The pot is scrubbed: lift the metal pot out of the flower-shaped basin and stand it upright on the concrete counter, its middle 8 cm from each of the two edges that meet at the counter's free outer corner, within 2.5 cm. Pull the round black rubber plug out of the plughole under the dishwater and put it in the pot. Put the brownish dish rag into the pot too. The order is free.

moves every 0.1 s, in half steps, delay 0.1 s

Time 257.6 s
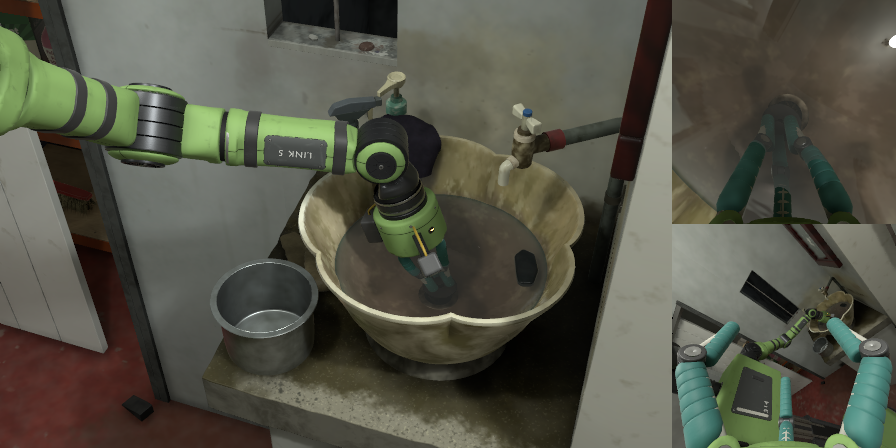C542 R457573300537507593587532463102e401630250 L523710450532594488426517436013e436644455

L486414504
L488414505
L489422504
L490436502
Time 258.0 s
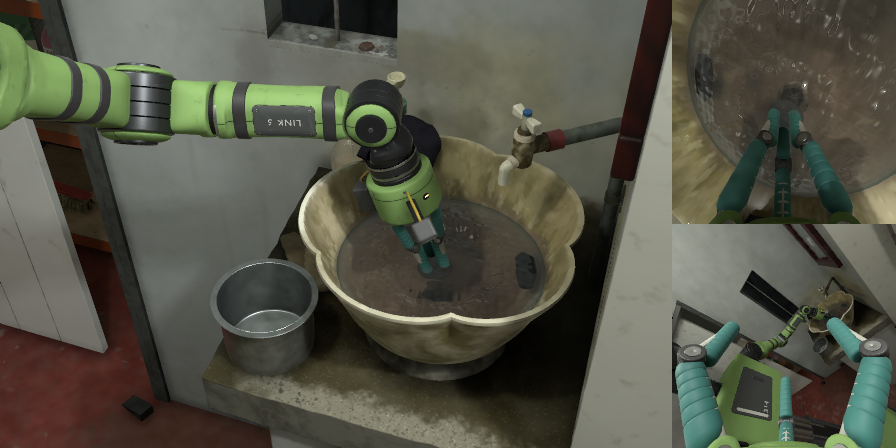C542 R457573300537507593587532463102e402630250 L521696450532594488426518436013e433640461

L494458501
hold
hold
hold
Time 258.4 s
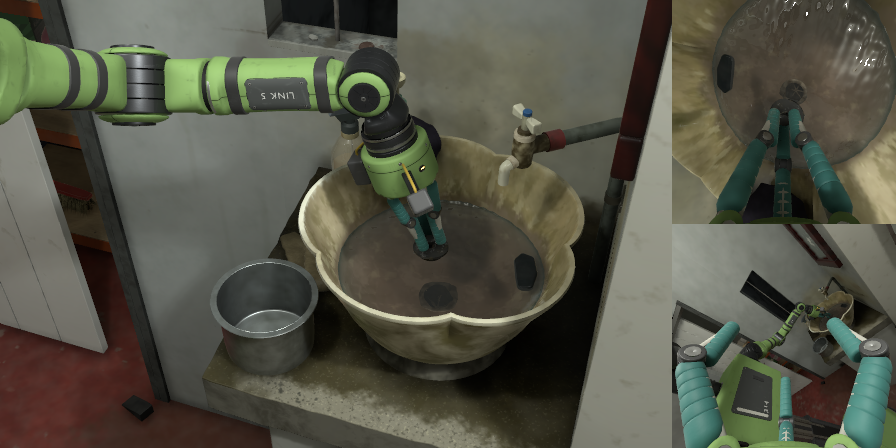C542 R457573300537507593587532463102e402630250 L520688451532594488425517436013e432637464

hold
hold
hold
hold
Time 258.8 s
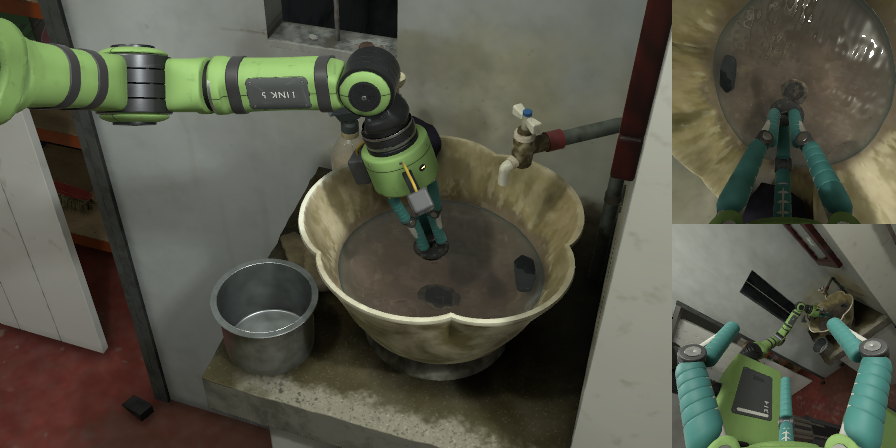C542 R457573300537507593587532463102e402630250 L520687451532594488425517436013e432637464

hold
hold
hold
hold
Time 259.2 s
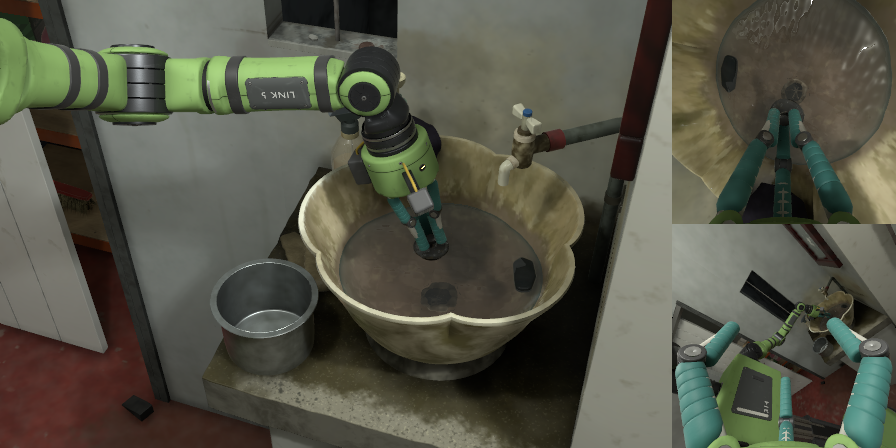C542 R457573300537507593587532463102e402630250 L520687451532594488425517436013e432637464

hold
hold
hold
hold
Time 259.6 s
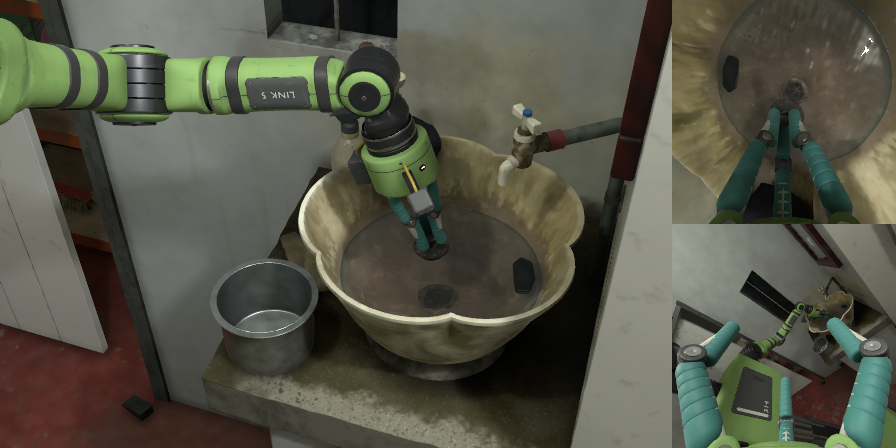C542 R457573300537507593587532463102e402630250 L520687451532594488425517436013e432637464

hold
hold
hold
hold
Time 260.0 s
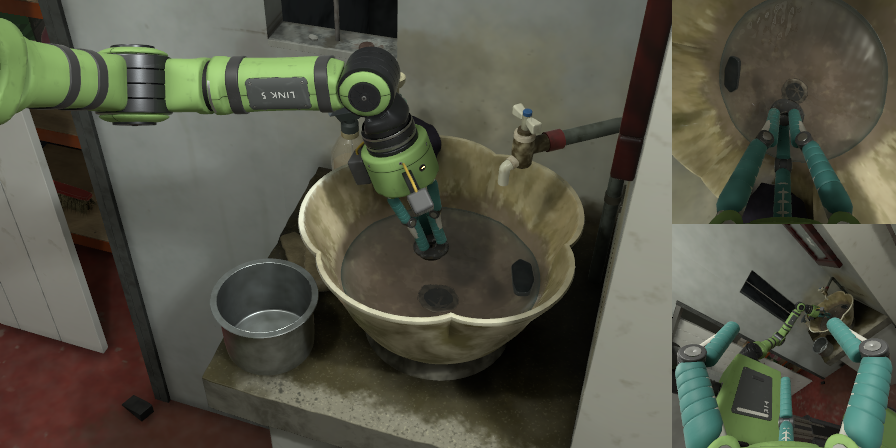C542 R457573300537507593587532463102e401630250 L520688451532594488425517436013e432637464

hold
hold
hold
hold
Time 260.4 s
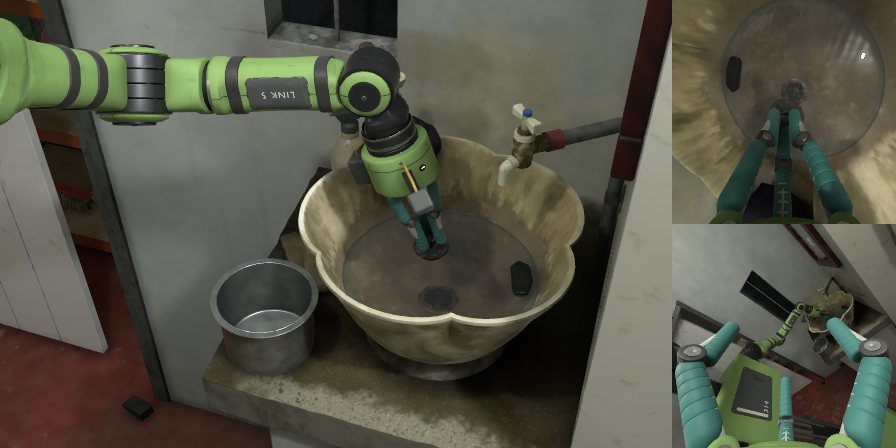C542 R457573300537507593587532463102e402630250 L520688451532594488425517436013e432637464

hold
hold
hold
hold
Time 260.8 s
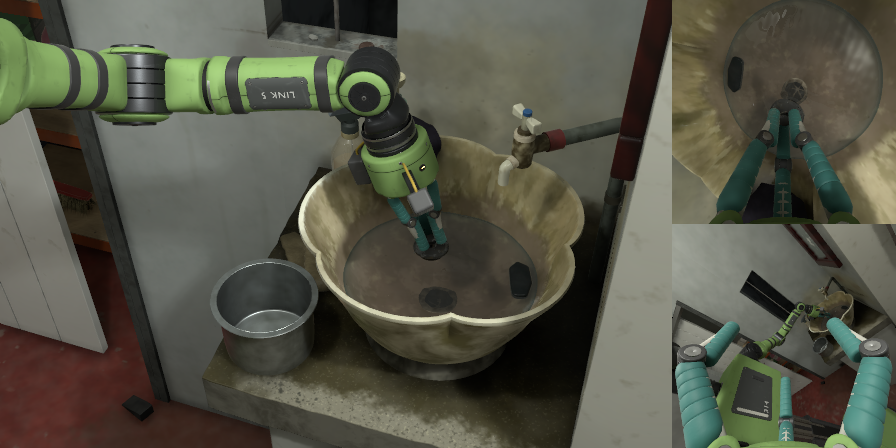C542 R457573300537507593587532463102e402630250 L520688451532594488425517436013e432637464

hold
hold
hold
hold
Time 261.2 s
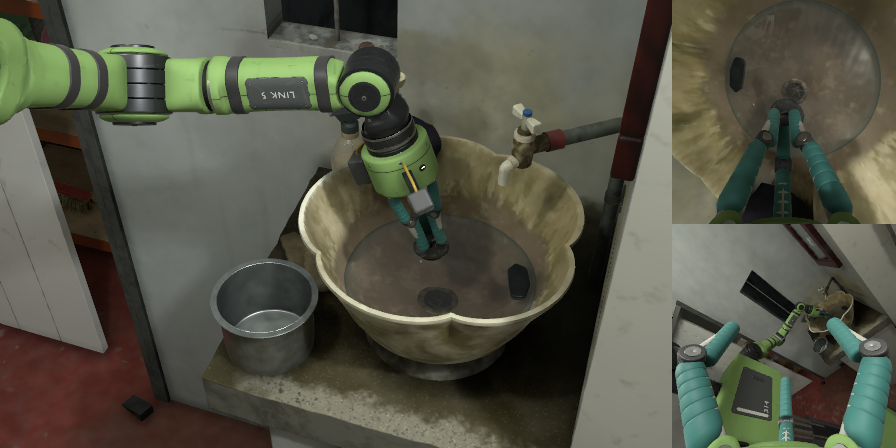C542 R457573300537507593587532463102e402630250 L520687451532594488425517436013e432637464

hold
hold
hold
hold
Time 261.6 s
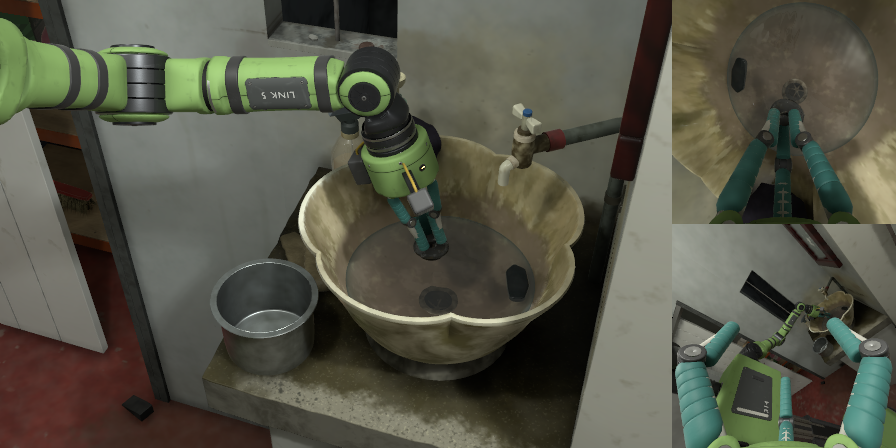C542 R457573300537507593587532463102e402630250 L520687451532594488425517436013e432637464

hold
hold
hold
hold
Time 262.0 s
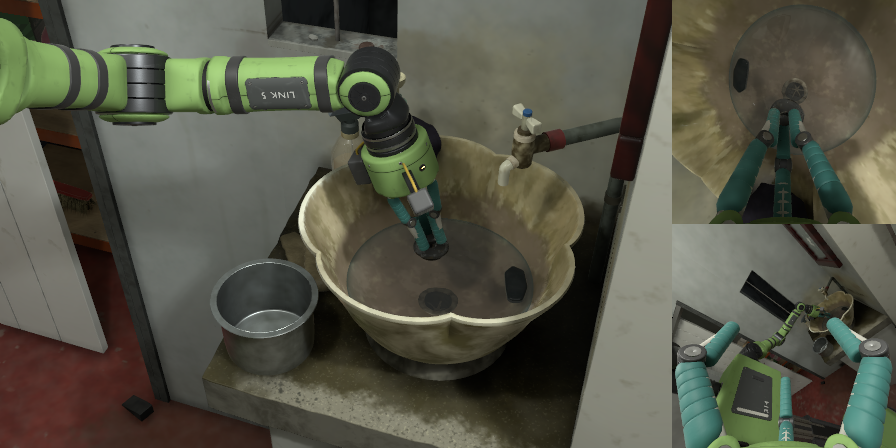C542 R457573300537507593587532463102e402630250 L520687451532594488425517436013e432637464

hold
hold
hold
hold
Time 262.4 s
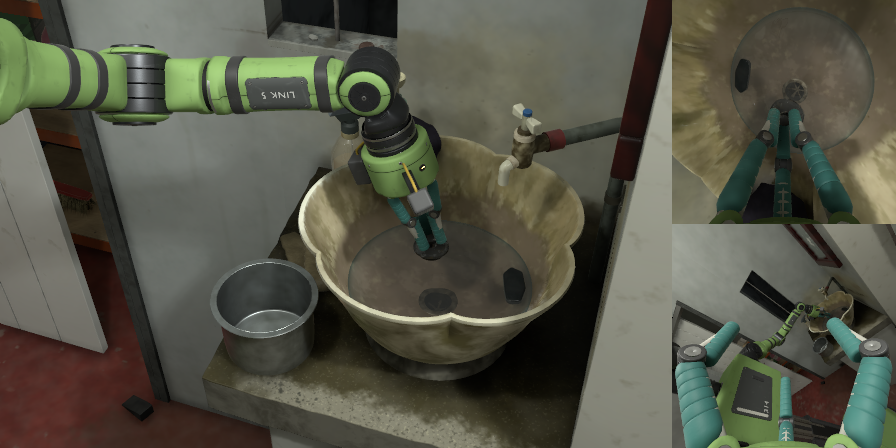C542 R457573300537507593587532463102e402630250 L520687451532594488425517436013e432637464

hold
hold
hold
hold
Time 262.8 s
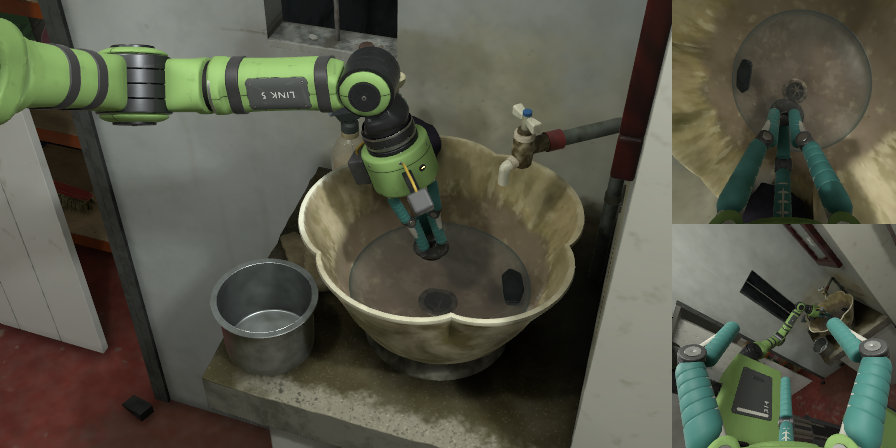C542 R457573300537507593587532463102e402630250 L520688451532594488425517436013e432637464

hold
hold
L487478500500504500500
L474454497500506500500
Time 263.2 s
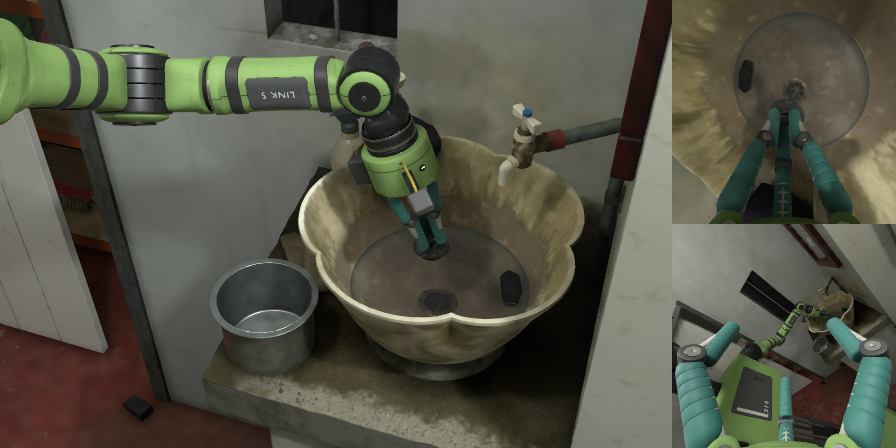C542 R457573300537507593587532463102e402630250 L520688451532594488425517436013e432637464

L455426494500512500500e467482527
L440416492500514500500
L424418489500518500500
L411432486499518502500
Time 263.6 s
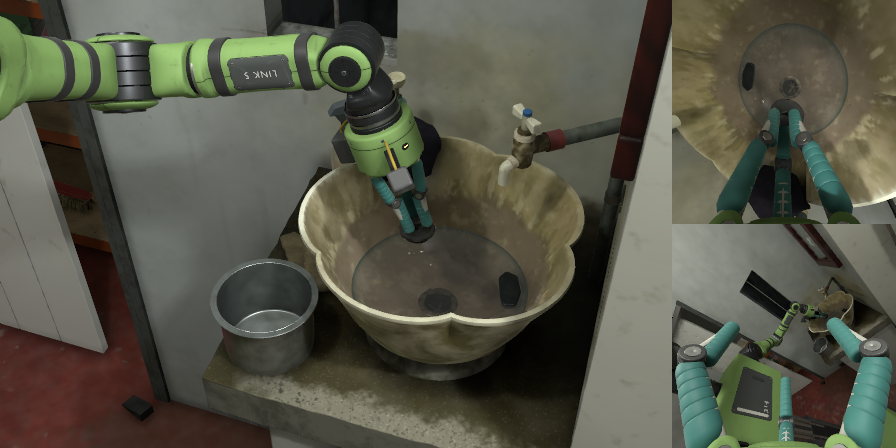C542 R457573300537507593587532463102e402630250 L514677450532594486422518440013e427634468

L393454482499520502500
L382476480499520502500
L372490479500522503500
L369498477500520503500
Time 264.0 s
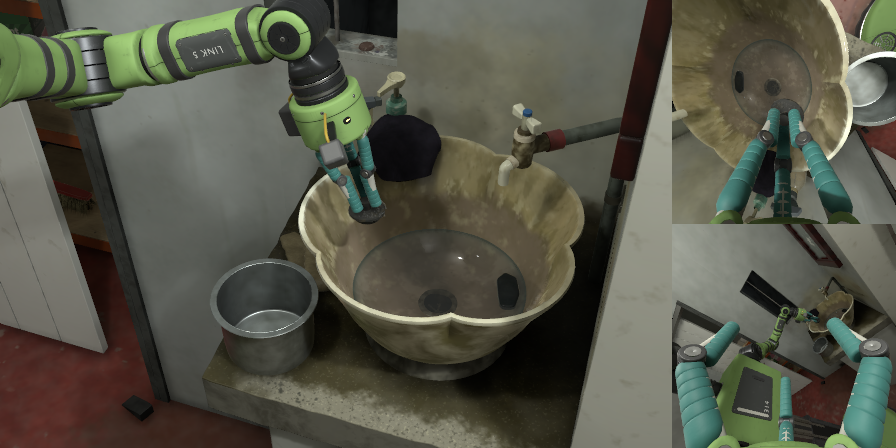C542 R457573300537507593587532463102e402630250 L497668447531594483416518449013e414635471

L369504477500520503500
L373514478499522502500
L387532479499522502500
L406552485500522500500e398514454
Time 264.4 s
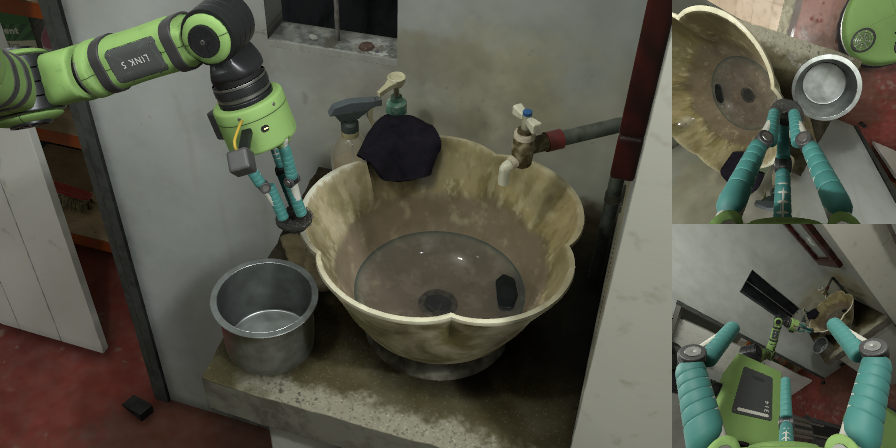C542 R457573300537507593587532463102e402630250 L475668443528594479410518459013e395639467

L436580489500520500500e420516455
L464602493500516500500e448518459
L491620498e476522467
L510624500502506501500e497528472
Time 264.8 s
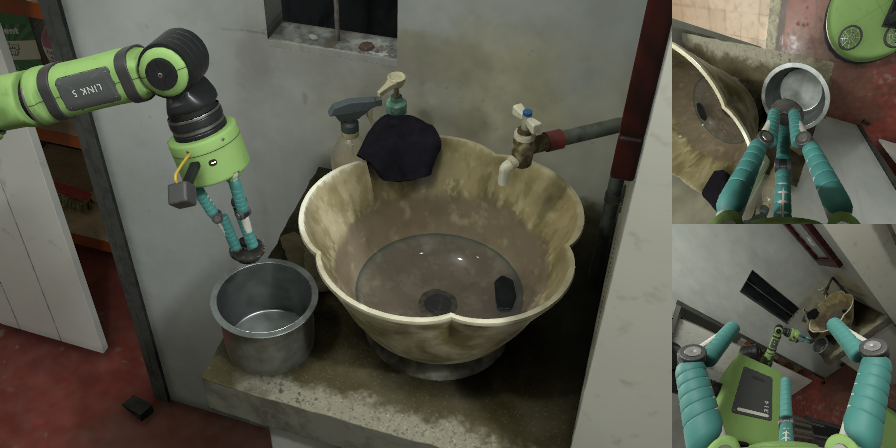C542 R456573300537507593587532463102e402630250 L462680441525594476406518471013e380642460

L520622504e512530473
L522616502e519532474
L516604503
L512590502
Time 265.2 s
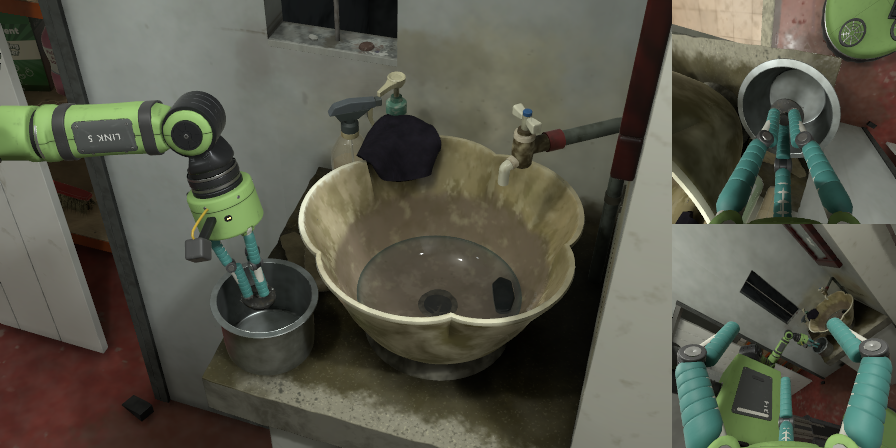C542 R457573300537507593587532463102e401630250 L464701441524594476405517473013e381647455

L507572501
L504558501
L502542501
L500528500500500500521
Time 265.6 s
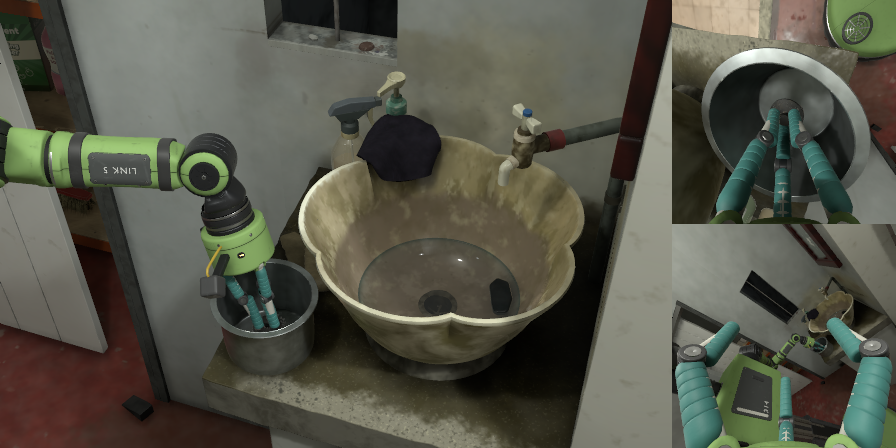C542 R457573300537507593587532463102e401630250 L466715442524594476405517473013e383650453

hold
hold
hold
hold
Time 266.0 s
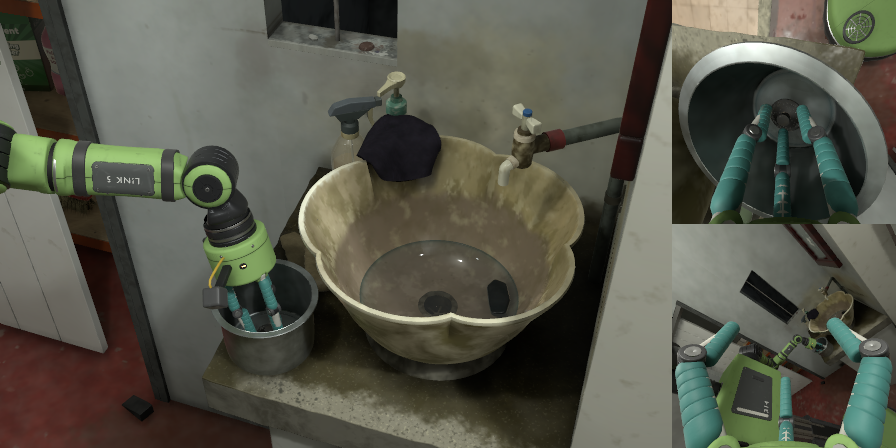C542 R457573300537507593587532463102e401630250 L466719442524594476405517473034e384651452

hold
L497478500
L494454501
L493428502498498499500e481482513
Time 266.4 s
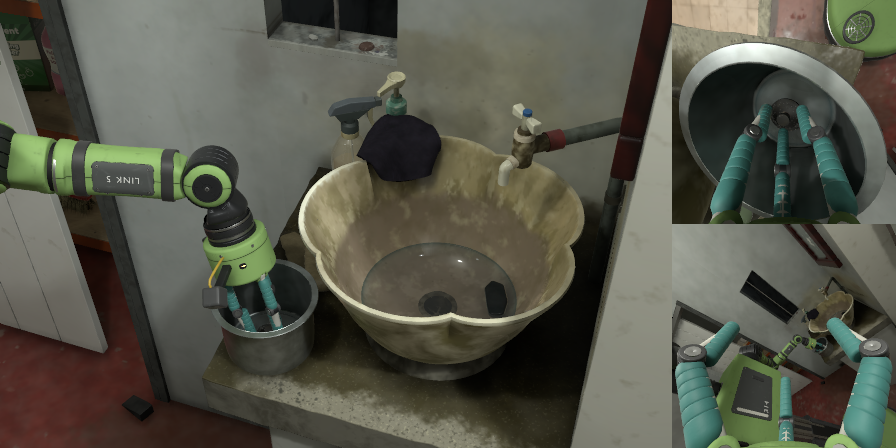C542 R457573300537507593587532463102e402630250 L466718442524594476405517473034e384651452

L491414505497496497507e477480512
L488410518495492493500e467476509
L486414533492488488514e458474504
L484426551487482481500e447476492
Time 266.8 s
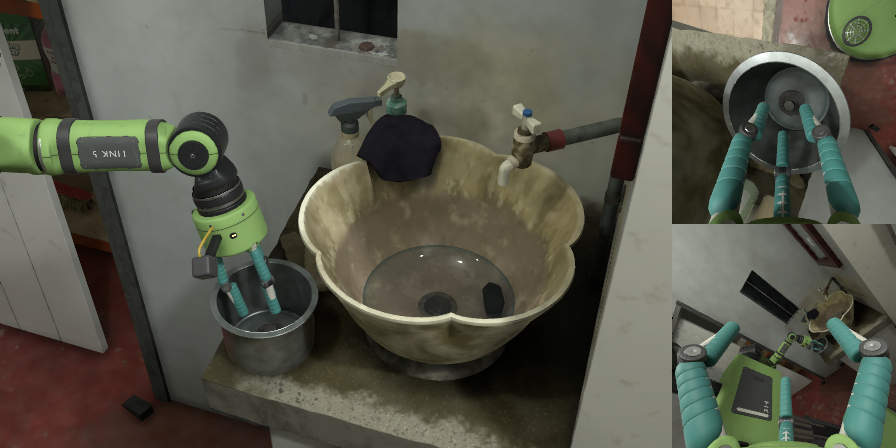C542 R457573300537507593587532463102e402630250 L465704443526593475406519471041e380647454

L485438568484476476512
L491460583482472472500
L499480592480470471509
L511506597480470471500
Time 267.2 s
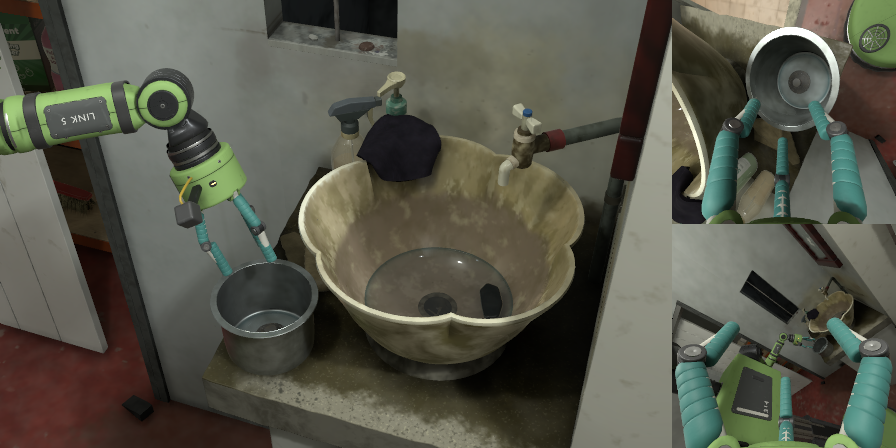C542 R457573300537507593587532463102e401630250 L462693453541587472413527458063e371644452

L522526596482470472504
L527538587484474476500
L524538572487478481500
L516526547492486488500
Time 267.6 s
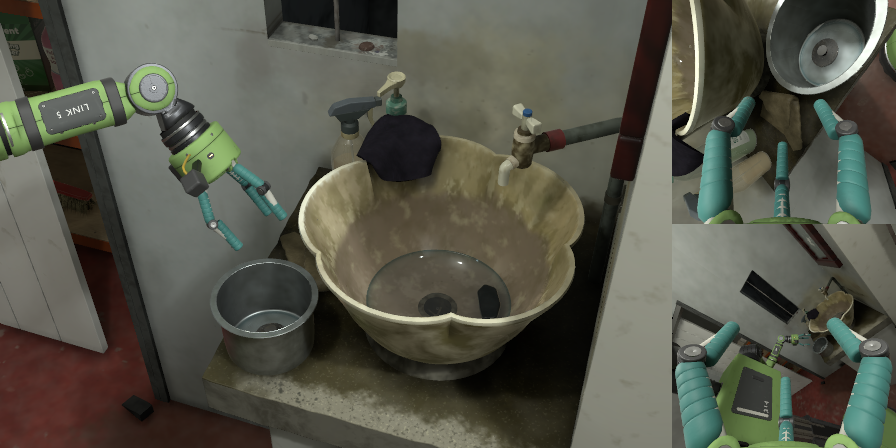C542 R457573300537507593587532463102e401630250 L465696469559575471427534440076e372647449

hold
hold
hold
hold
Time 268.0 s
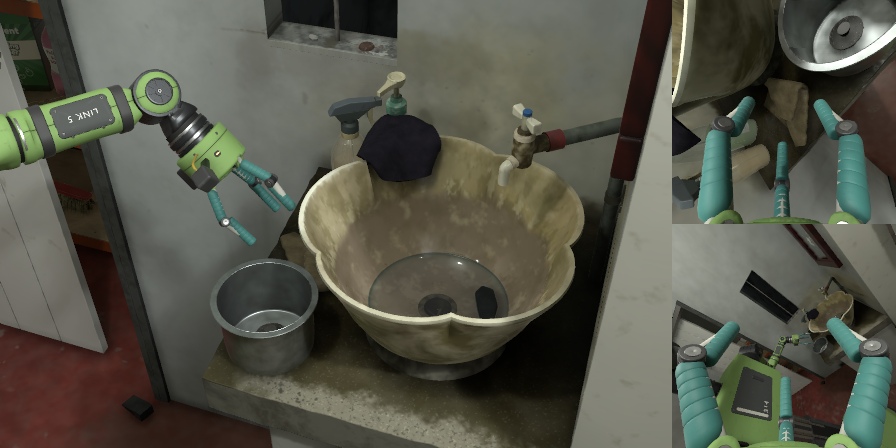C542 R457573301537507593587532463102e401630250 L467699475565570471433535435076e375649449

hold
hold
hold
L500500500
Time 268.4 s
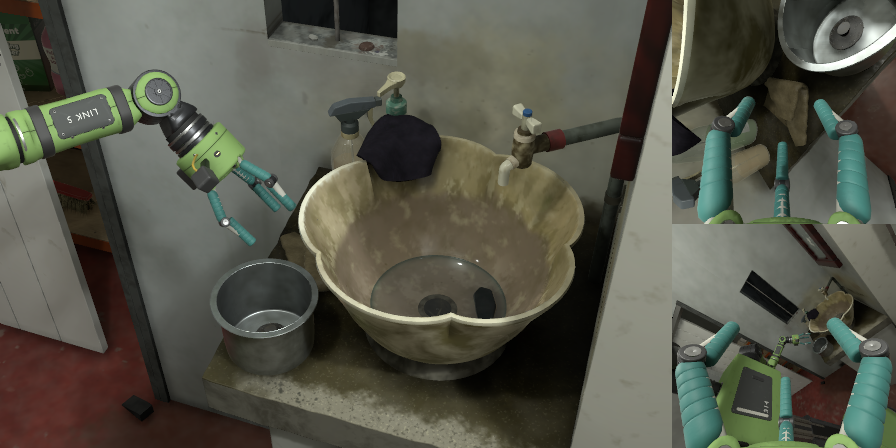C542 R457573300537507593587532463102e401630250 L467699475565571472433535435076e375649449

hold
L506508499e509510495
L518522497
L532540493
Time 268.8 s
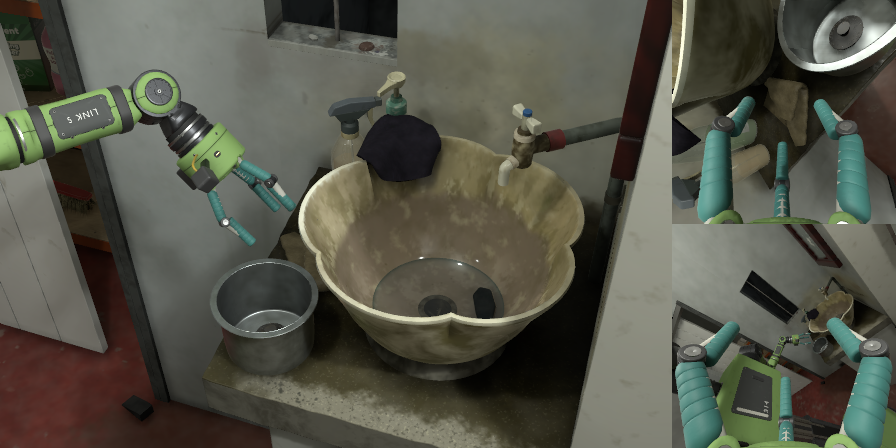C542 R457573300537507593587532463102e401630250 L467699475565571472433535435076e375649449

L545554490
L550564490
L550566490
L543562489
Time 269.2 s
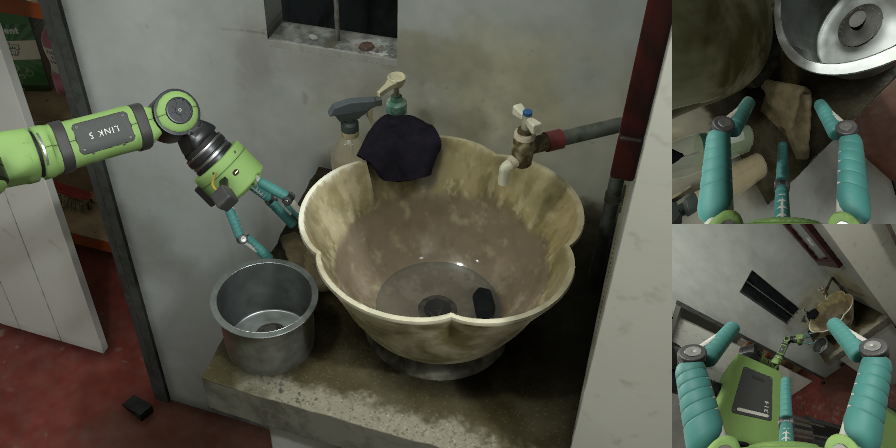C542 R457573300537507593587532463102e402630250 L474708474565571471433535435076e382653448

L533552491
L524542494
L515534494
L509524495
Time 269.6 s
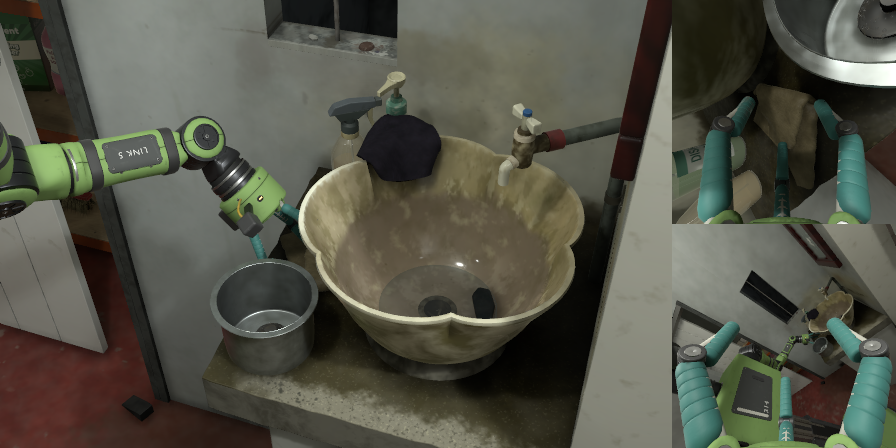C542 R457573300537507593587532463102e402630250 L480717472565571471433535435076e390656447

L505514497
hold
hold
L500506497499500502490
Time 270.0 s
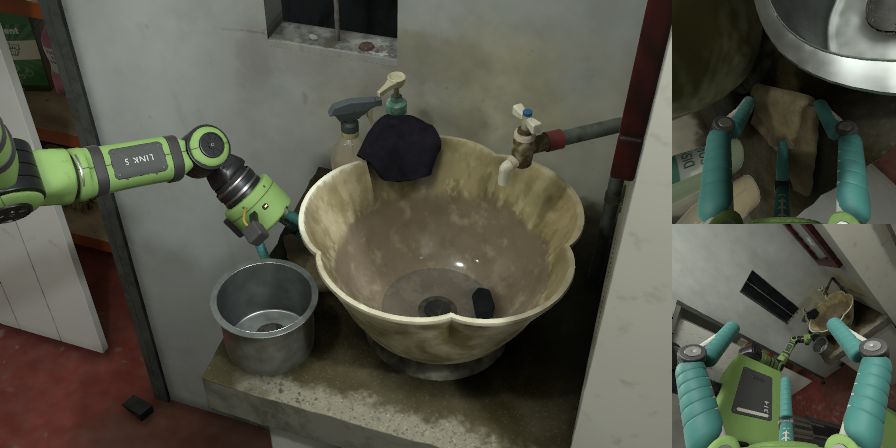C542 R456573300537507593587532463102e401630250 L481720472565571472433536435075e392657447

L500506497499500502490
L498504496497500500490
L500502497497500500490
L500504497497500500490
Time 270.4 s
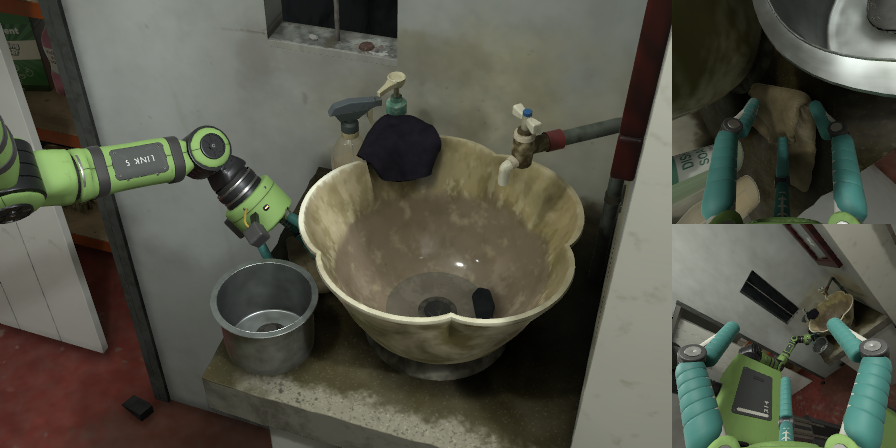C542 R457573300537507593587532463102e402630250 L481720472565571473433536435063e392657447

L500502497499500502490
L500502497499500502490
L500502497499500502490
L500502500499500502490
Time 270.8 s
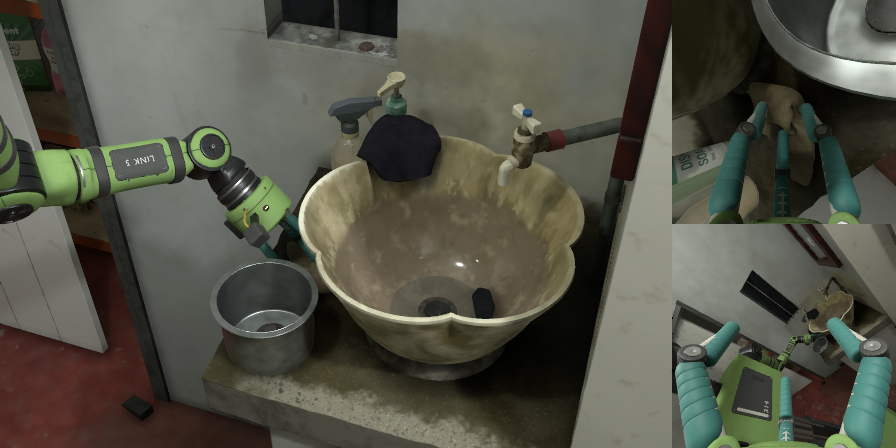C542 R457573300537507593587532463102e402630250 L481720471565571472433536435044e392657447

L500502500500500500490
L500502500500500500490
L500502500498500499490
L500502500498500499490
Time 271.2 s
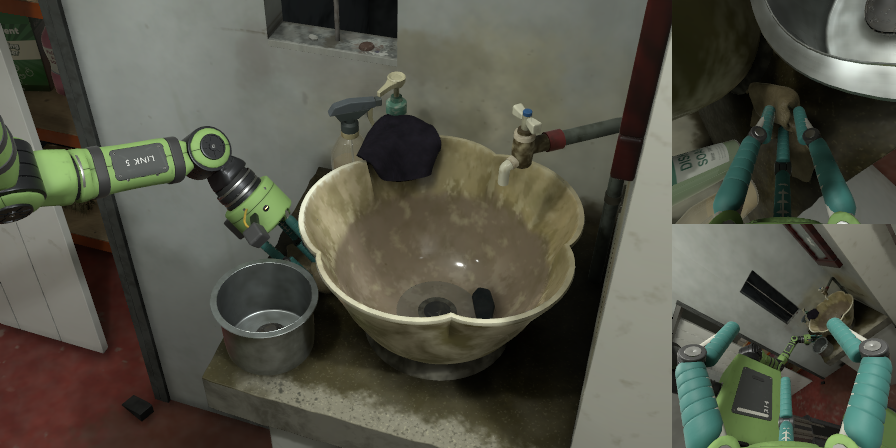C542 R457573300537507593587532463102e402630250 L481720471565571472433536435026e392657447

L500502500499500502490
L500502500499500502491
L500500500500500500493
L500500500500500500492
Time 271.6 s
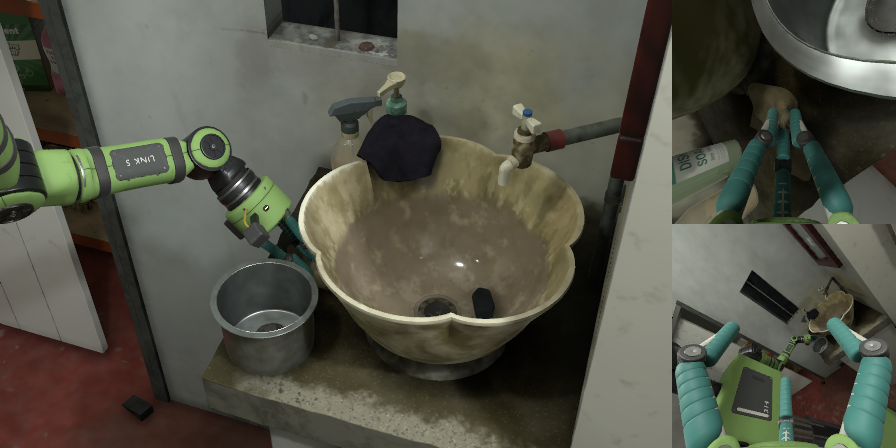C542 R457573300537507593587532463102e402630250 L481720471565571472433535435015e392657447

L500502500500500500493
L500502500
hold
hold
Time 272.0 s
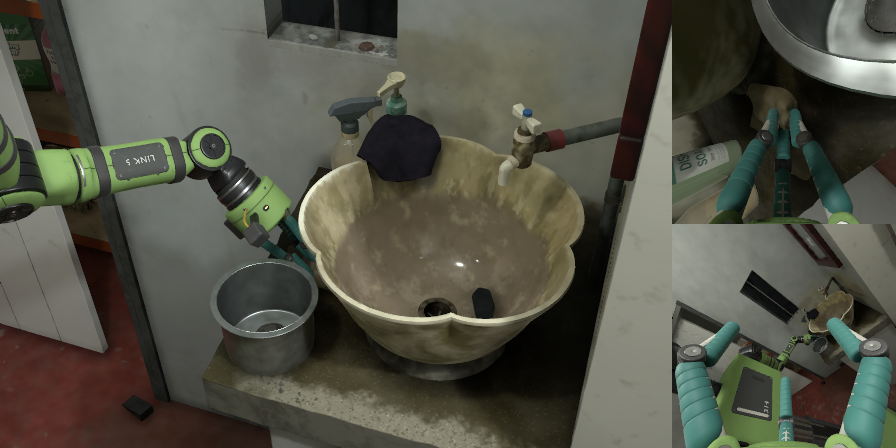C542 R457573300537507593587532463102e402630250 L481720471565571472433535435014e392657447

hold
hold
L496486502
L490468502e482494500
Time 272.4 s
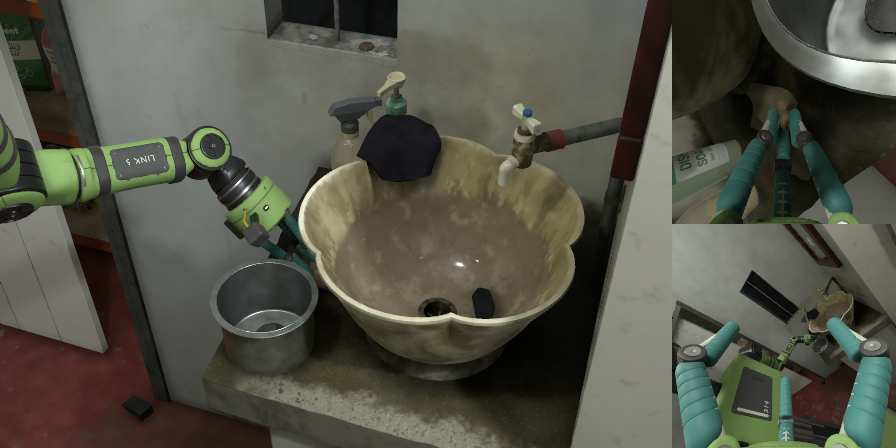C542 R457573300537507593587532463102e402630250 L481720471565571472433535435014e392657447

L483444504502500501500e468488504
L481426505502500501500e461482509
L476410501503500505500e452474517
L474398497504500508500e451466522
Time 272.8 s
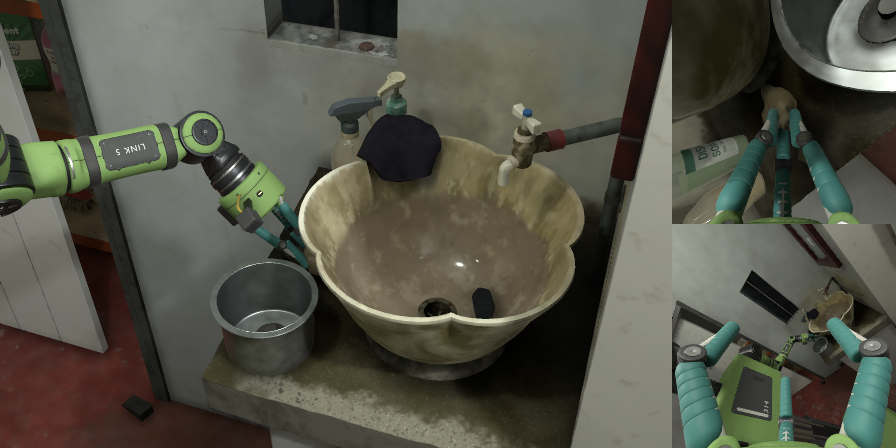C542 R457573301537507593587532463102e402630250 L479712472564571472433535435014e387655448

L472388490505500512500e451460527
L472382487506500515500e456454531
L470382486506500515500e464454535
L470388486506500515500e474454535
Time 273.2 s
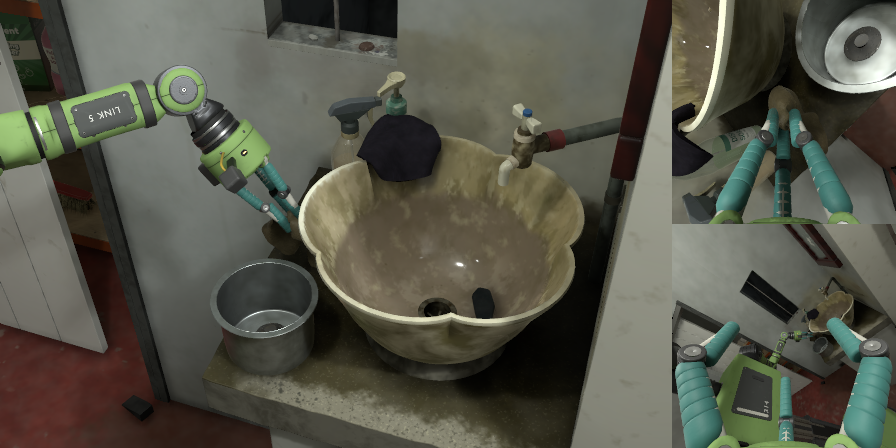C542 R457573300537507593587532463102e402630250 L474694471559576475431533436014e379649452

L475402487504502514500
L480420489504502511500
L489450494
hold
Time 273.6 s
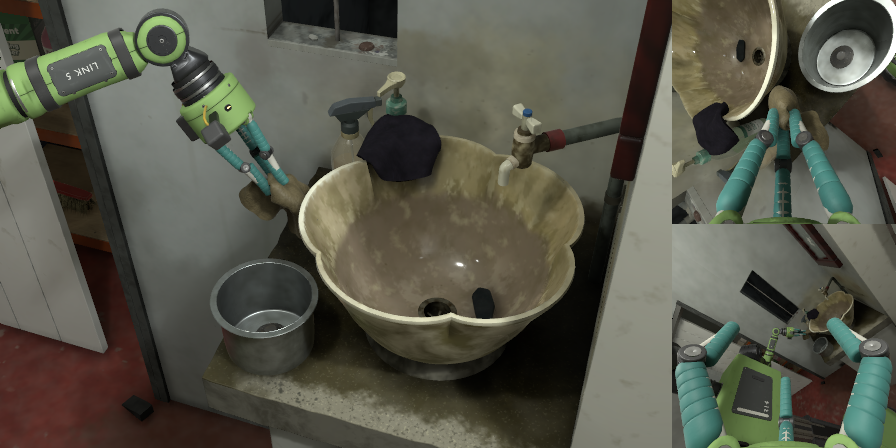C542 R457573300537507593587532463102e402630250 L469676469553582477428529437014e375641458

hold
hold
L500500500
hold
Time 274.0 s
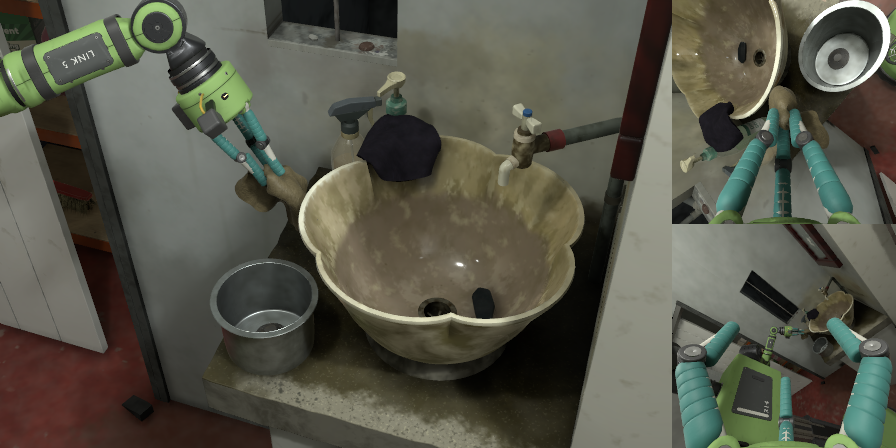C542 R457573300537507593587532463102e402630250 L469673468552582477427528437014e375640459

hold
hold
hold
hold
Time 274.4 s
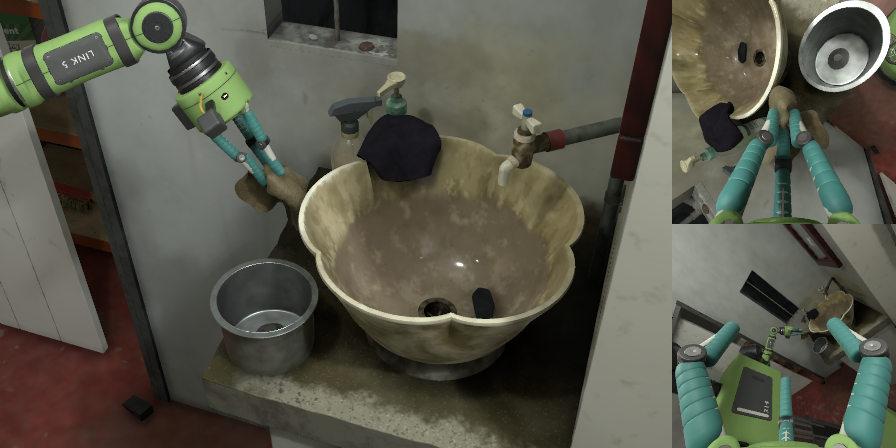C542 R457573300537507593587532463102e402630250 L469673468552582477427528437014e375640459

hold
hold
hold
L498500496
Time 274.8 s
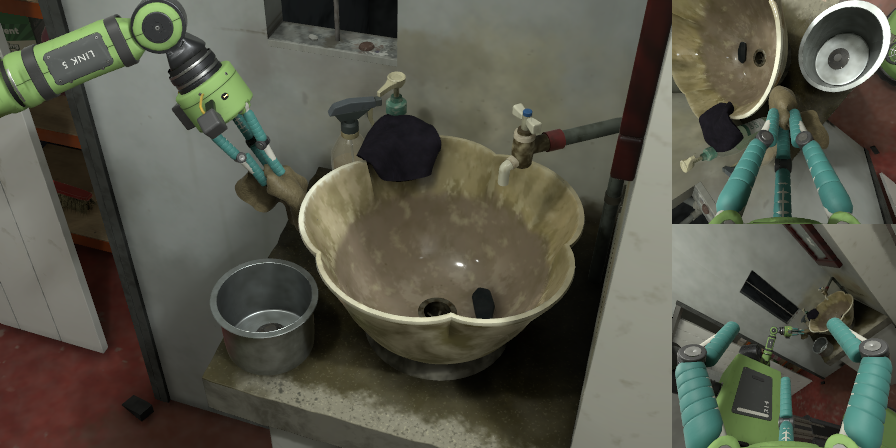C542 R457573300537507593587532463102e402630250 L469673468552582477427528437014e375640459

L493500474502508501500
L486500447502516501500
L479502415502528501500
L475506396500534500500
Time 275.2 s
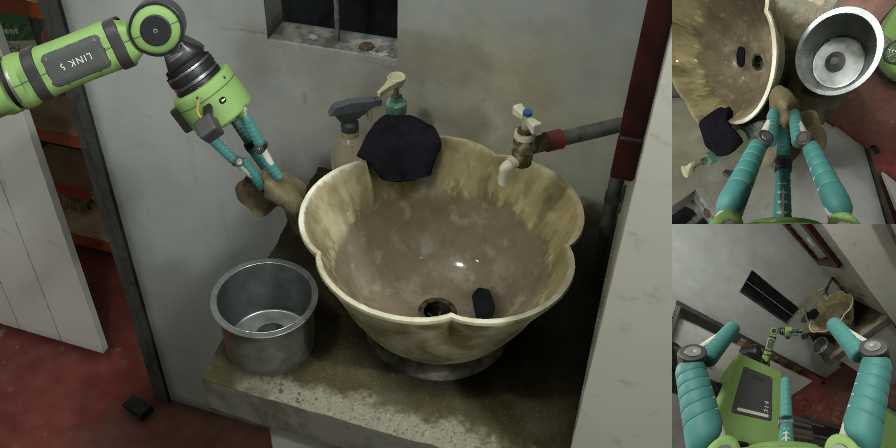C542 R457573301537507593587532463102e402630250 L468673465551583476425528440014e374640458

L474514393500536500500
L478524404499532502500
L488538430499524502500
L494550454499516502500
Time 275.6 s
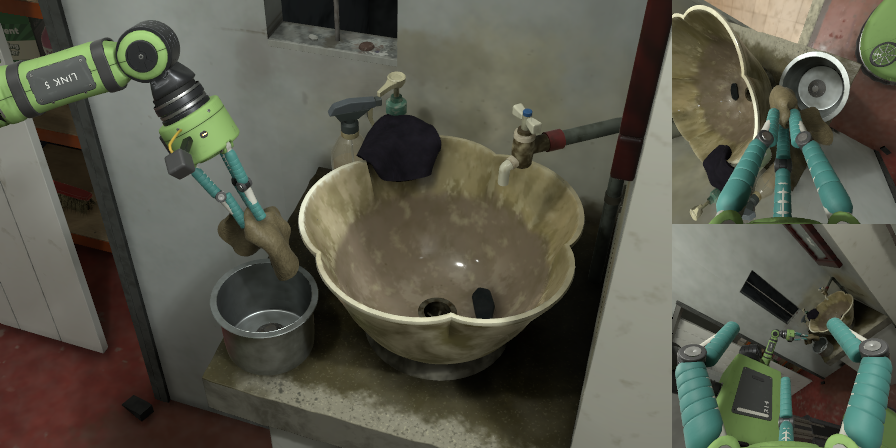C542 R457573300537507593587532463102e402630250 L464675447545583467415529455013e370640456

L505556473
L512554479
L522546479e520526485
L529538475502500501500
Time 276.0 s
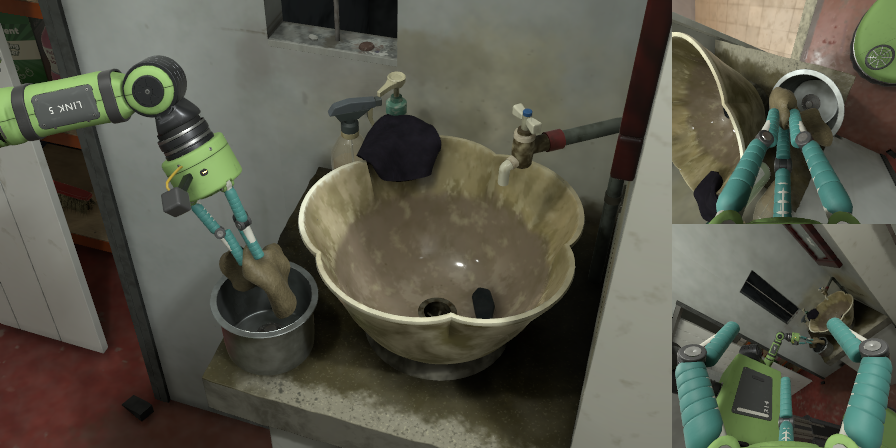C542 R457573301537507593587532463102e402630250 L464684441542583464412528461013e371643453

L525542479505500504500
L516550487506502505500
L503562503506502508500
L494568511508502509500
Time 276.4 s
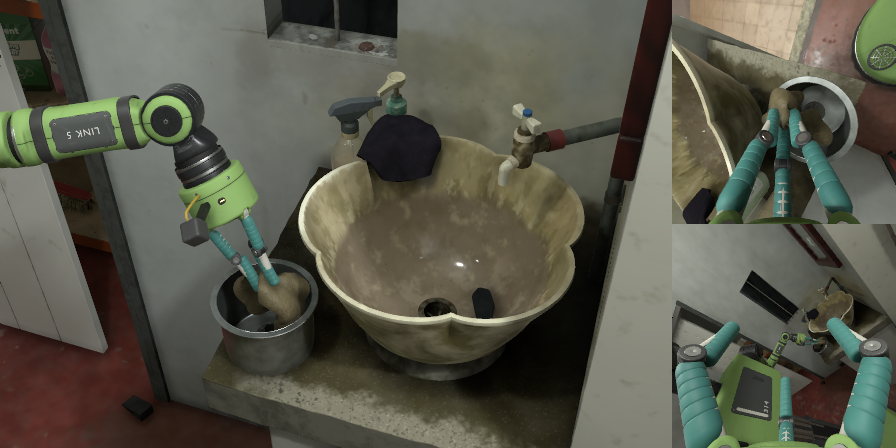C542 R457573300537507593587532463102e401630250 L468692437541584465412527461013e375647451

L489570517510500510500
L489568517510500510500
L491560514508500509500
L493548512
